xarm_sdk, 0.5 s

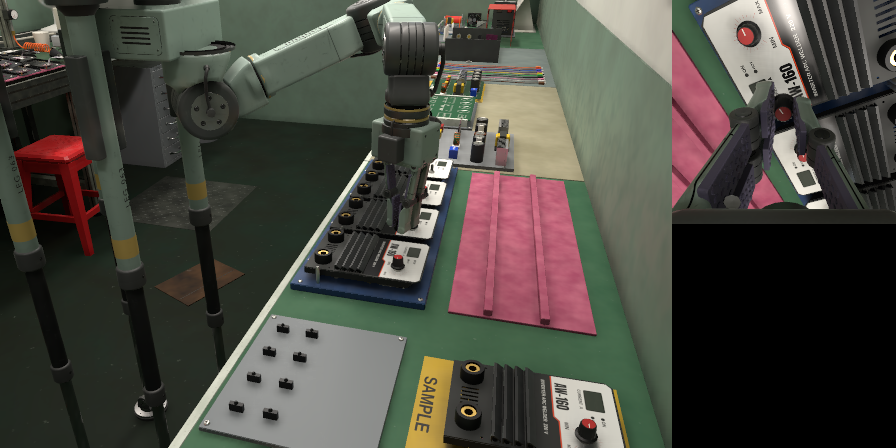R 629 -166 894, 0 0 -100, -92 40 0, 15. Base. Camera 735 -927 1264, -24 86 -45, 96 26 0
arm.set_servo_cartesian([628.7, -166.2, 893.9, -179.8, 0.0, -113.4])
arm.set_gripper_position(105)
base.move(0.0, 0.0, 0.0)

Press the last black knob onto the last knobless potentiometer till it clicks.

arm.set_servo_cartesian([632.9, -44.8, 893.0, -180.2, -0.2, -116.3])
arm.set_gripper_position(53)
